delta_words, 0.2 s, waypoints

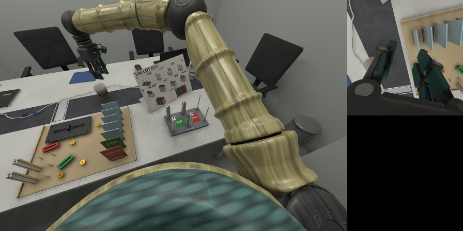R -408 394 621, 0 100 0, -17 0 -99, 42. Base. Head -15 51. Camera 710, 0 78 63, 100 0 0

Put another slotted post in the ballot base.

B498500508 E500500
